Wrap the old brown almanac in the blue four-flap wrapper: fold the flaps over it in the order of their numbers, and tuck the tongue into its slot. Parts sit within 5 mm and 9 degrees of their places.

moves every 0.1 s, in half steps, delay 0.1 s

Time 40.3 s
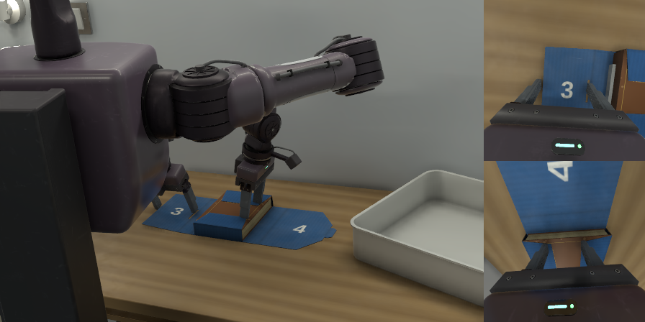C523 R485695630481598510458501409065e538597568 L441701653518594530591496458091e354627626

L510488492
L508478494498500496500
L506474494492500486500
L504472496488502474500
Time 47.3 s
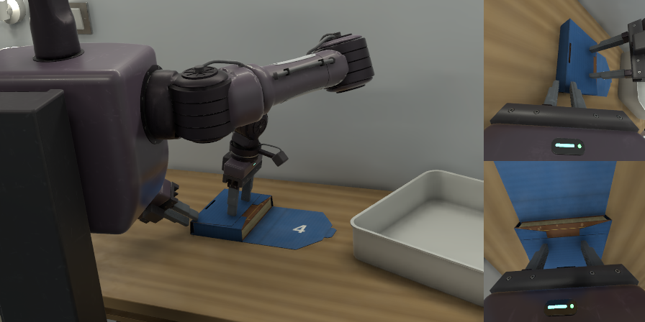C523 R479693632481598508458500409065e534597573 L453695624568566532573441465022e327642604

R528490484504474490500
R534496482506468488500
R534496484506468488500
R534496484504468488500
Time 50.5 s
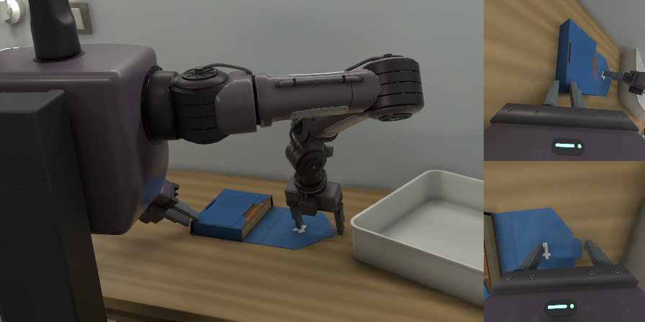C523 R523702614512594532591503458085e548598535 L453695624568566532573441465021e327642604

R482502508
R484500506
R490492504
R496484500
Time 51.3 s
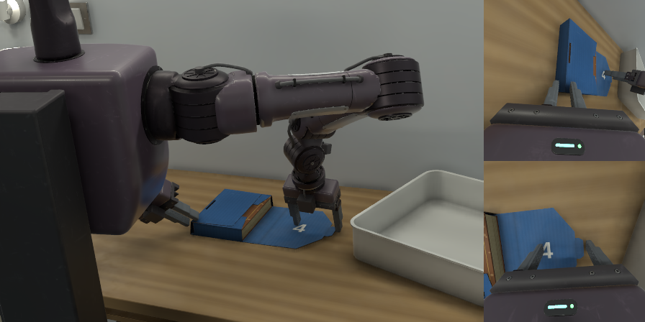C523 R522700614511594532591504458085e548598536 L453695624568566532573441465021e327642604

R490506504
R488500504
R488498504498500496500
R492498504496498490500
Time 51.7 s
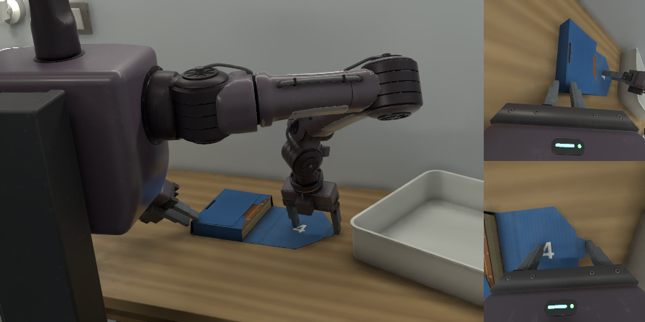C523 R521702615512594532590503457086e548598537 L453695624568566532573441465021e327642604

R490494504496498492500
R488492506
R486492506502500502500
R482490508504500506500
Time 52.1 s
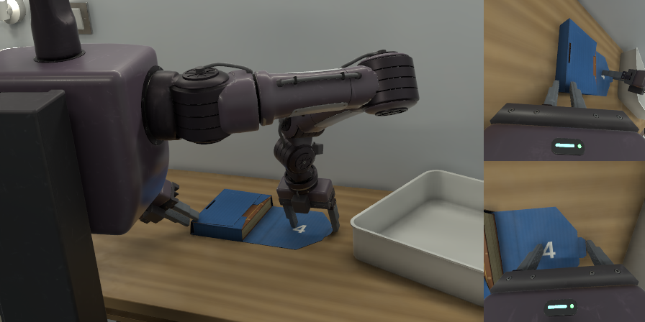C523 R520701615517594529591497458087e547598542 L453695624568566532573441465021e327642604

R478492508504500508500
R480494508
R488496504502500506500
R494498502
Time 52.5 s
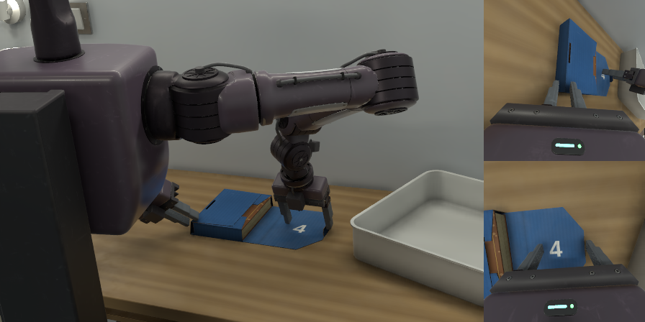C523 R517699617513594531591501458085e547598542 L453695624568566532573441465022e327642604

R514500492502500502500
R534500482500500500460
R546504474494500488460
R548506476490500478460e502494512
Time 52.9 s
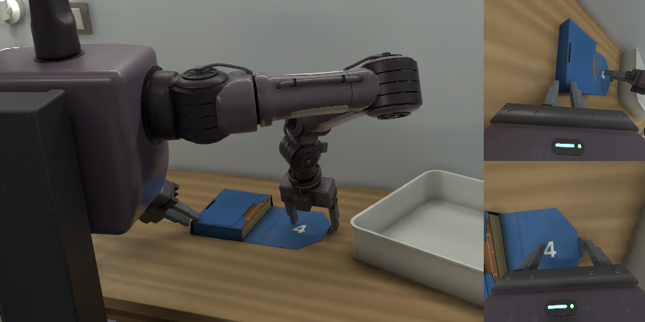C523 R522700614513594531591501458085e548598537 L453695624568566532573441465021e327642604

R528502486494500484500e498490516
R508498496498500494500e500496508
R500498498500500498460
R498500498500500500460
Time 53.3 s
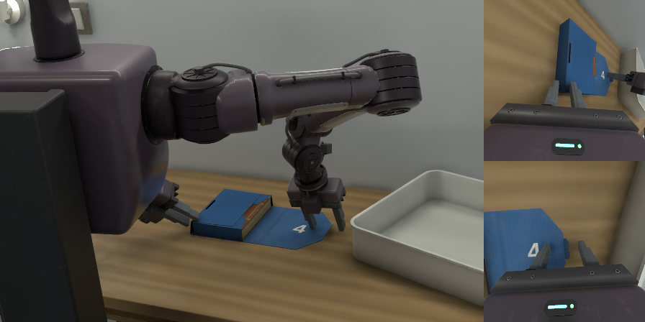C523 R527700612522594528590491458048e548597538 L453695624568566532573441465022e327642604

R498500500500500500460
R498498500500500500460
R498498500500500500460
R498498500500500500472
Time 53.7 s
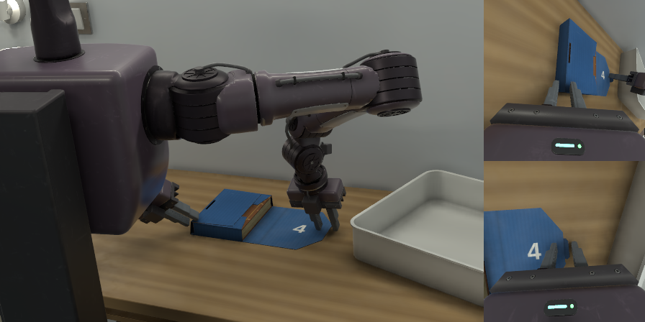C523 R527700612522594528590491458021e548597538 L453695624568566532573441465021e327642604

hold
hold
R500500498
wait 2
R498476500498500498500 L494510500
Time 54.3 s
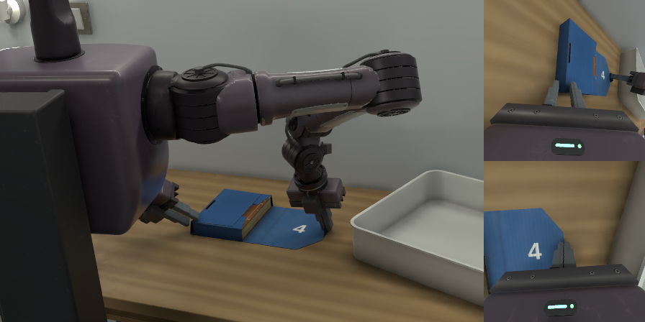C523 R527700612522594528590491458001e548597538 L453695624568566532573441465022e327642604

R494450502498500496500 L492510502
R484430506498500494500 L490510502
R474420512496500492500 L488510504
R460416520496500490500
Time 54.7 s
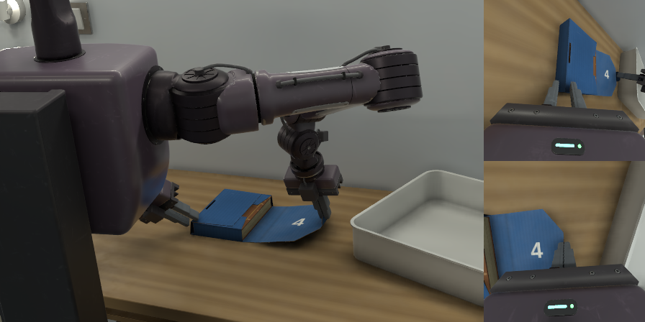C523 R526691612524594526590489458001e548595539 L453695624568566532573441465022e327642604

R452420524498500492500e485458564
R464450516e486466544
R486484506500500498540
R498502500500500500540
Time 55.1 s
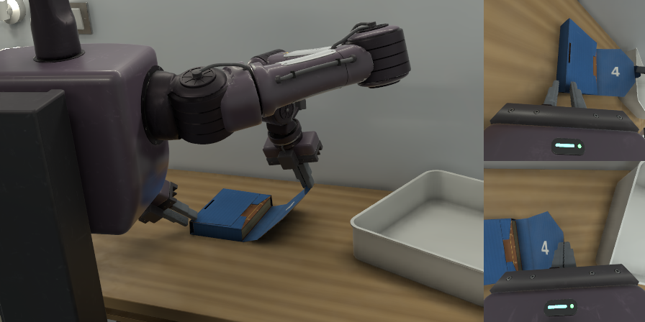C523 R518675616529593524589483458001e545588549 L452695625568566532573441465022e326642604

R498506500500498500540
R498504500500500500540
R498500500502500500540
R498498500502500500540
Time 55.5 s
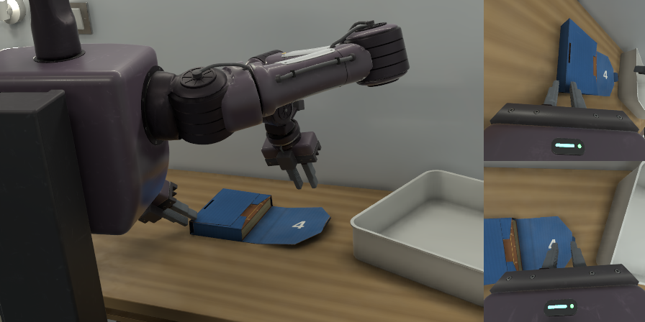C523 R518676616529593523589482459031e545588550 L452695625568566532573441465022e326642604

R498498498500500500540
R500498498500500500540
R500498500500500500540
R498498500500500500539
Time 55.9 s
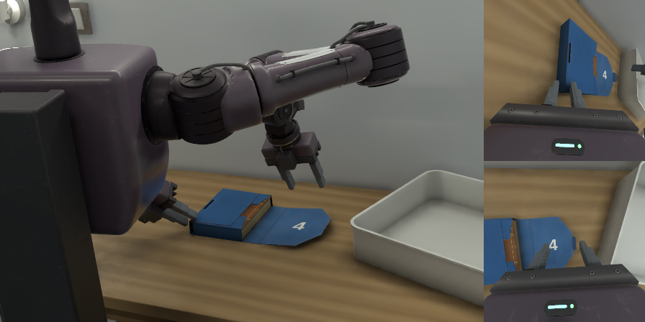C523 R518676616529593524589483459067e545588550 L452695625568566532573441465022e326642604

hold
hold
hold
hold
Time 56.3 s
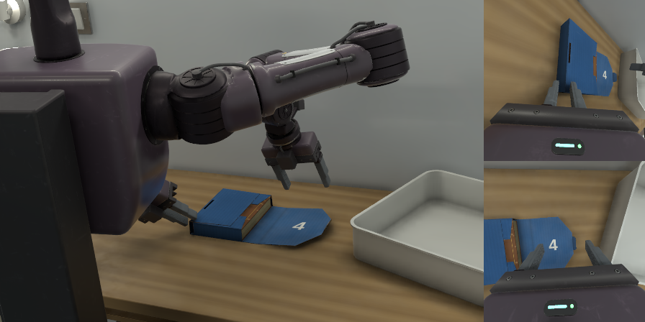C523 R518676616529593524589483459090e545588550 L452695625568566532573441465022e326642604

hold
R498498498
hold
hold
R504530498506498514500
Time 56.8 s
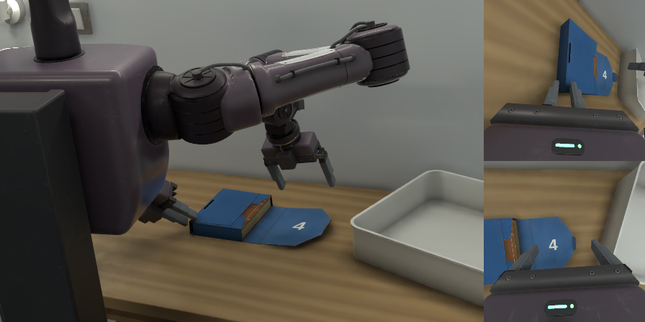C523 R518676616529593524589483459106e545588550 L452695625568566532573441465022e326642604

R508560496512498528500
R508568494516500532500
R502562496516500532500
R498554500516500534500
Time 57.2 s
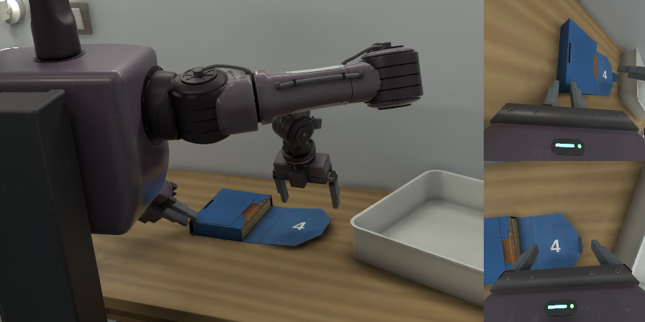C523 R519688616510594532591504459106e548594537 L452695625568566532573441465021e326642604

R494542502518500534500
R490524502518500532500
R488506504516500532500
R488492504516500534500
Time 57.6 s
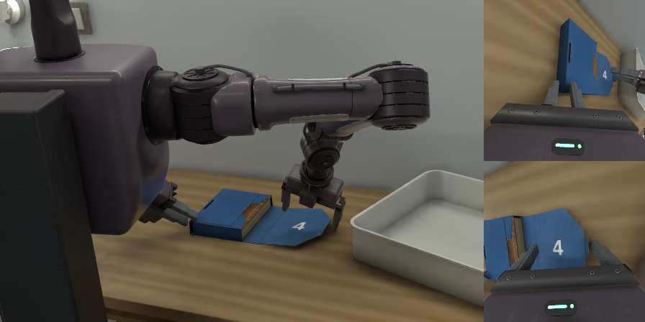C523 R518696617487589543586532461106e548598524 L452695625568566532573441465022e326642604

R488482504516500534500
R492472504516500530500
R492464504514500528500
R482456506512500524500
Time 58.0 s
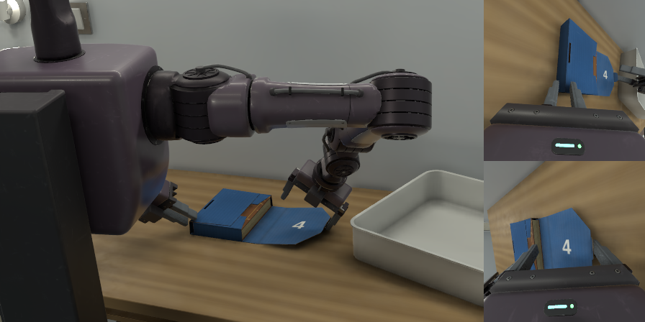C523 R516691617466578553575556466106e548599516 L452695625568566532573441465022e326642604

R472450510510500520500
R460446518508500516500
R454444522506500510488
R448448524
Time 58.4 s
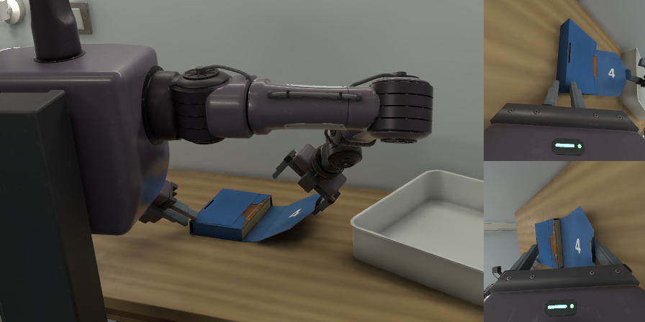C523 R510680620456568558566568470106e547599512 L452695625568566532573441465022e326642604

R446454524500500500474
R444462526494500490500
R444472526490500480480
R440482528488500472500e511478590 L494510500e504502500
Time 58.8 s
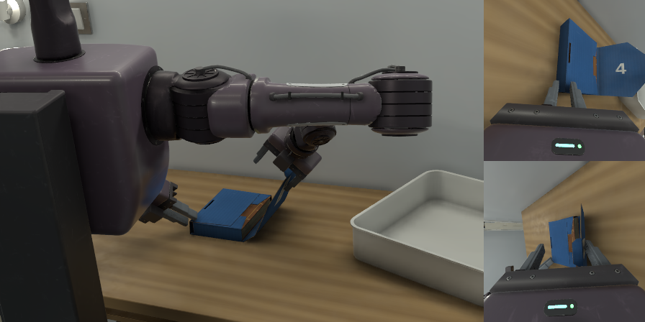C523 R498671626459572556569565468074e548598516 L452695625568566532573441465022e326642604

R438492530484500468490 Le504500502
R436502530484500468500
R432512531484500468500
R430520533486500468500
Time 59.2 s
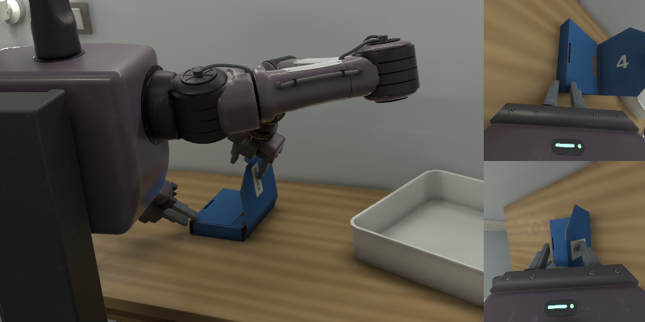C523 R484670632478585547582543462059e548592541 L452695625568566532573441465022e326641604

R428528533486500468500e427468663
R438540528484500466500e409482653
R450548522484500466500e399494631
R462550514484500468500
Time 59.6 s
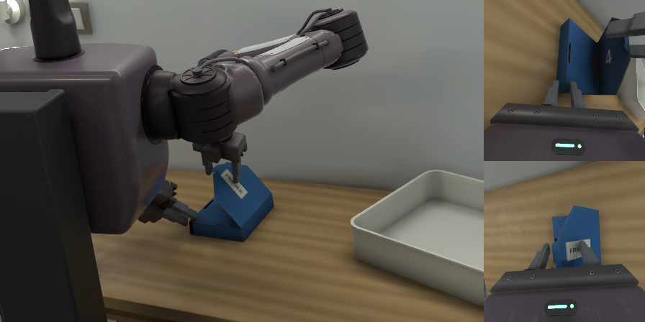C523 R470678639501593537590516459059e532586575 L452695625568566532573441465022e326641604

R474548508486498470500
R484538502488498474500
R494528498490500478478e432504543
R502514498e464496520
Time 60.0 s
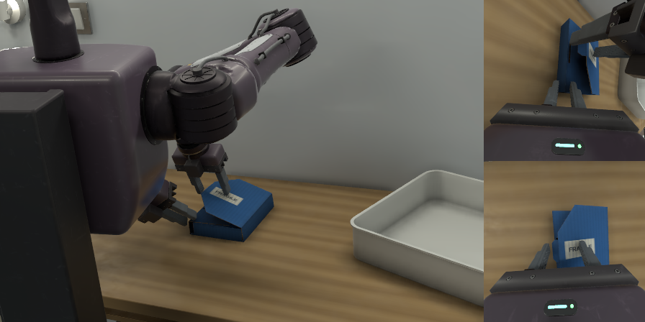C523 R465687641522594527591491459058e511588593 L452695625568566532573441465022e326642604

R504504498
R504500496500500500500
hold
hold
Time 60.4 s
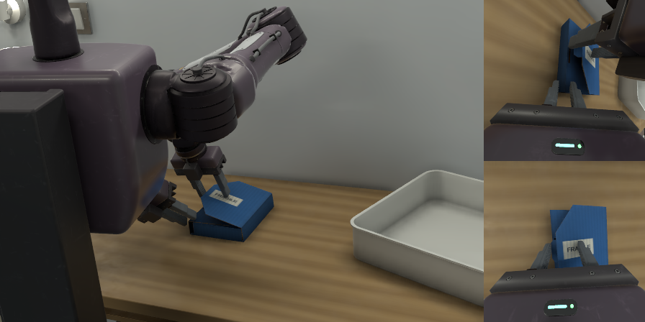C523 R466689640525593526590487459043e506588596 L452695625568566532573441465021e326641604

R500500500
hold
hold
hold
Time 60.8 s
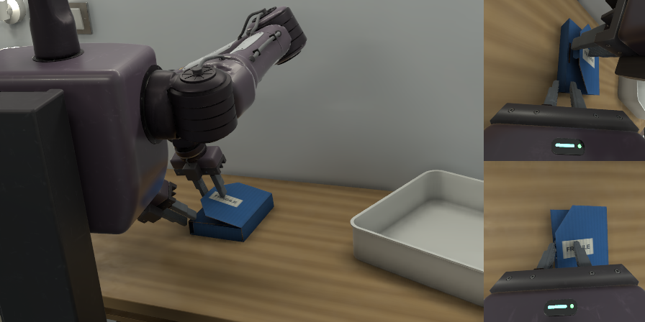C523 R465689641525593526590488459037e506588596 L452695625568566532573441465021e326641604

hold
hold
R502500498
R504500498
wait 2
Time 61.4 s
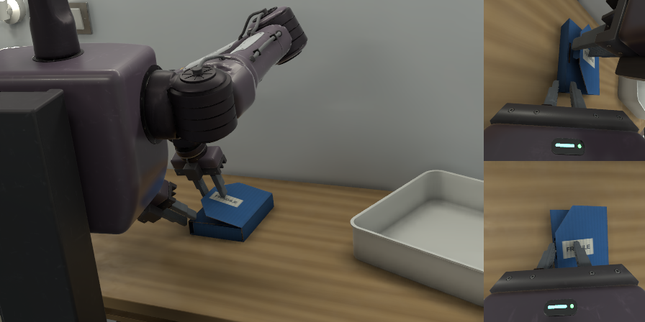C523 R466689640525593526590488459037e507588596 L452695625568566532573441465021e326641604

hold
R502504498500500498500
R500508498498500496500
R500510498
R500510498500500500500
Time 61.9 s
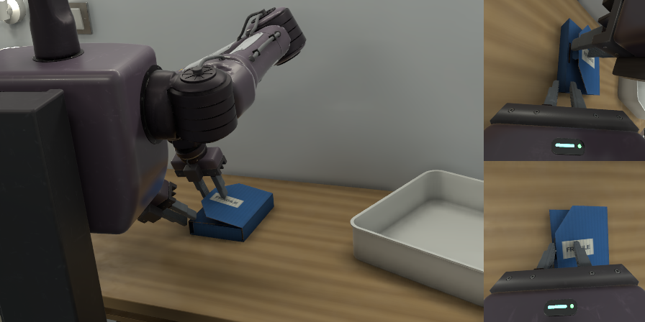C523 R466690641526593526590486459037e505588597 L452695625568566532573441465021e326641604

R502508498502502504500
R502508498504502508500
R502508498506500514500
R502508498508498516500
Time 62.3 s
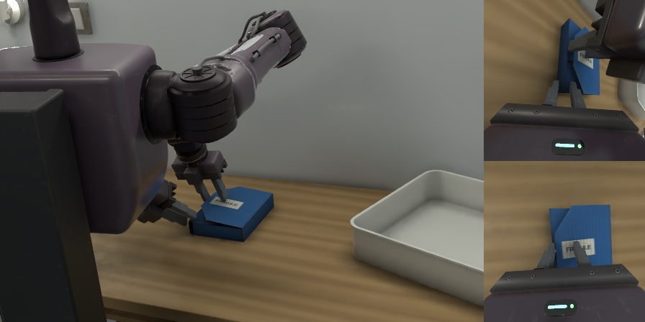C523 R466692641524593526590489458037e507589596 L452695625568566532573441465021e326641604

R502506498506500510500
R500506498
R500504498
hold
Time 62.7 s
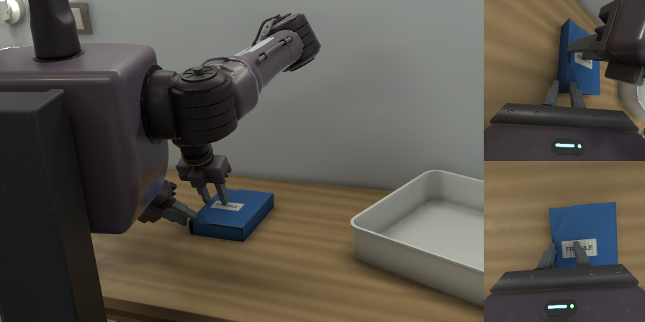C523 R466693641517594530591497458037e512591593 L452695625568566532573441465021e326641604

hold
R502486498500500500533 L498496498
R504468496 L496478500500500504538
R516448488 L484458510
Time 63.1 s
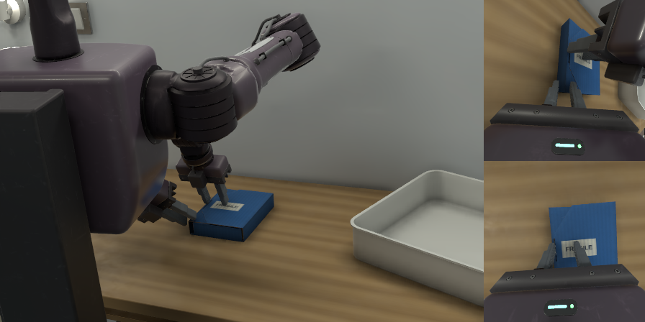C523 R466692640517594530591497458037e513590593 L452695625568566532573442465020e326641604

R528436476 L470448518
R534432470 L464446522
R538432470e538458458 L464448522
R538432472e536452454 L464448524
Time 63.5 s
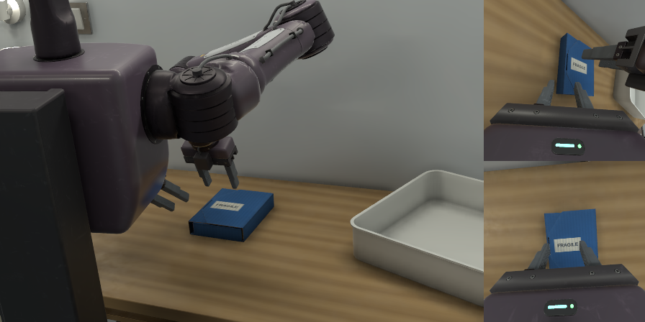C523 R472679637517594530591497458066e520583587 L446684629567567532574442465047e321635605

R534438474e524446456 L466452524
R520464484e510464474 L480470514
R506488494e502488494
hold
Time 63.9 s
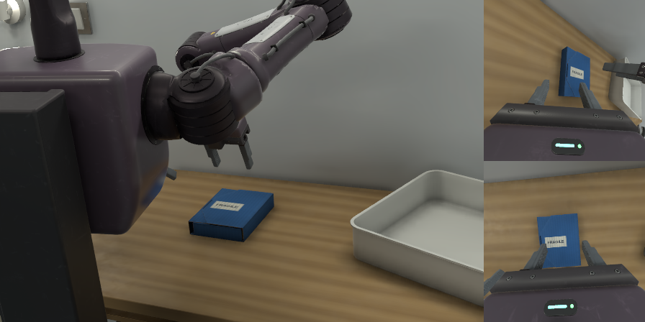C523 R478667632517594530591497458070e525573578 L439675633567567532574442465059e316628606

hold
hold
L498498496
hold
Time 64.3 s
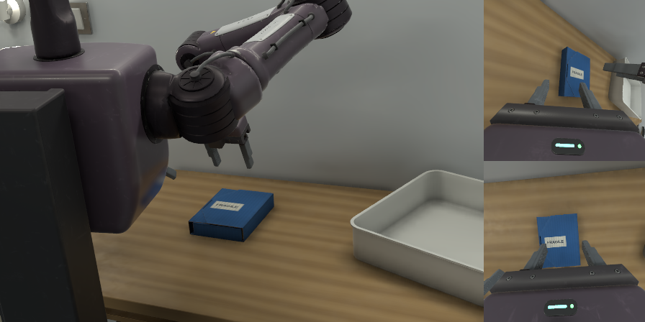C523 R479667632517594530591497458070e525572578 L439675634567567532574442465059e316627606

R498498496
hold
hold
hold
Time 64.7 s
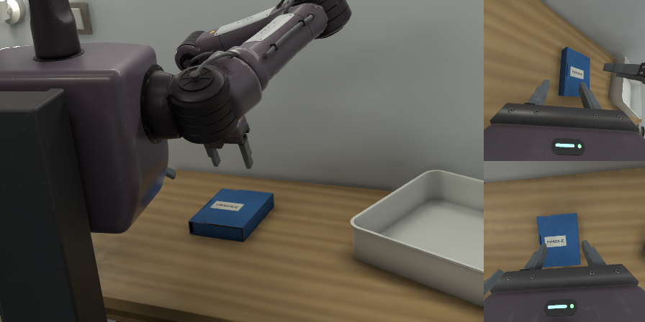C523 R478667632517594530591497458070e525572578 L439675633567567532574442465059e315627605

hold
hold
hold
hold
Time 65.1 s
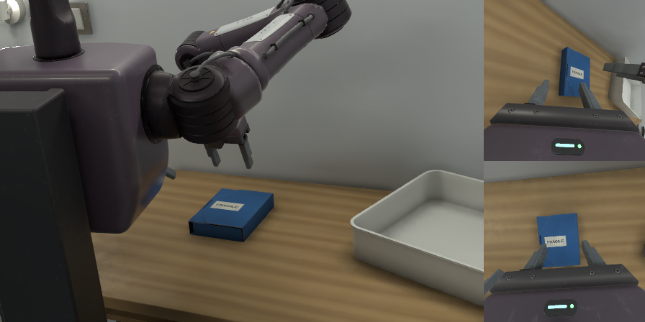C523 R478667632517594530591497458070e525572578 L439675633567567532574442465059e315627605

hold
hold
hold
hold
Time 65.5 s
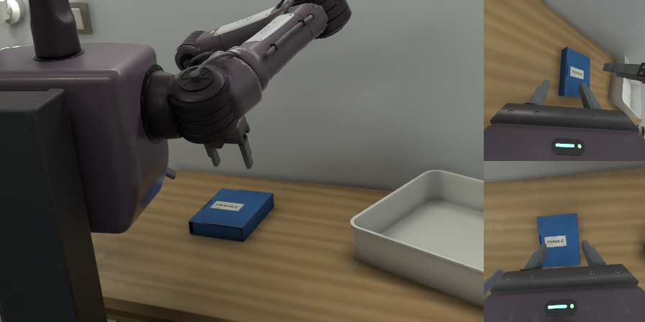C523 R478667632517594530591497458070e525572578 L439675633567567532574442465059e315627605

done
